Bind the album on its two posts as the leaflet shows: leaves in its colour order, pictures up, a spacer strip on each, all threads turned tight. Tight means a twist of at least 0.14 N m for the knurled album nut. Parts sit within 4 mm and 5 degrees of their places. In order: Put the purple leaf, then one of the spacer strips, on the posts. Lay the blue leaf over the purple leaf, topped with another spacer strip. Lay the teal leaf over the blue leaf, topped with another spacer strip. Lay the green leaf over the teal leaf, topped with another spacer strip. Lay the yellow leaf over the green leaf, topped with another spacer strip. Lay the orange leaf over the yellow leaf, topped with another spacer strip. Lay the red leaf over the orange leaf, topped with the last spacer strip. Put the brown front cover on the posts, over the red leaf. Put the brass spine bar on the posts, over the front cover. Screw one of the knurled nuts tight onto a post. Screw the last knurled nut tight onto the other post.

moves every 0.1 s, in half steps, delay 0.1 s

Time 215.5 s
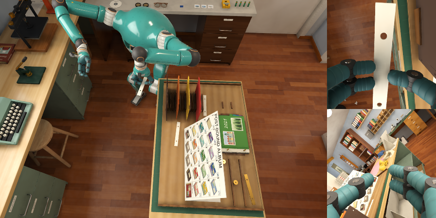C562 R393732441531500405433571478020t500481646i512518647m488518647e338704555 L476736422500600500596500473014t500516629i512485630m488485630e542705442

B456530486
B462526488
B469521490
B477515493
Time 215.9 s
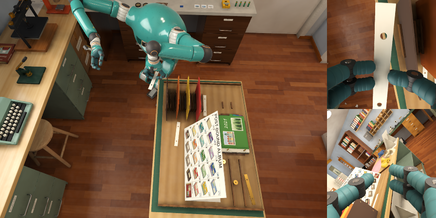C562 R408732452527500404432571481020t500481646i512518647m488518647e357704568 L490736430500600500595500470014t500516629i512485630m488485630e557705447

B486509496
B494504498
L494502497 B498501499
B498502499
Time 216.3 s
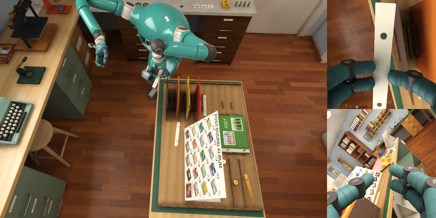C562 R410732454526500404432571481020t500481646i512518647m488518647e361704571 L493736432500600500595500469014t500516629i512485630m488485630e560705448

L500500500 B496505499
B494509498
B492511497
B490513496
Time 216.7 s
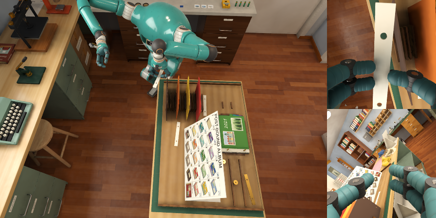C562 R414732455526500403432571482020t500481646i512518647m488518647e365704572 L496736432500600500595500468014t500516629i512485630m488485630e563705448

B488515495
B487517494
B486519494
B484521493
